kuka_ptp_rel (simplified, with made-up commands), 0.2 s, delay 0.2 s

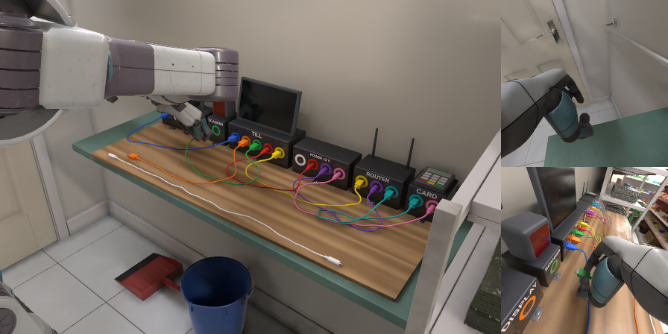R joints 82 -2 -103 72 -128 108 -6, 681 127 63, 33 0 -94, 1 -100 1, 3, tips 27 42 133, 27 74 135, 8 56 79. L joints 102 64 -123 104 -132 84 -25, 623 533 111, 27 5 -96, 12 -99 -2, 15, tips 24 -33 133, 26 -84 135, 9 -54 93. Torso joints 557. Base. Camera -223 -839 730, 66 55 -51, 64 -77 0

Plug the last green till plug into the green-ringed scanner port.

R: PTP_REL {A1 -0.07, A2 -0.06, A3 0.00, A4 -0.22, A5 -0.11, A6 -0.02, A7 0.22}
R: GRIP(0.0)
R: SET_thumb({thumb_x -1.1, thumb_y -2.5, thumb_z 1.3})
R: SET_index({index_x -0.3, index_y 2.1, index_z 1.9})
L: PTP_REL {A1 -0.05, A2 -0.02, A3 0.00, A4 -0.14, A5 0.03, A6 -0.13, A7 -0.07}
L: GRIP(15.2)
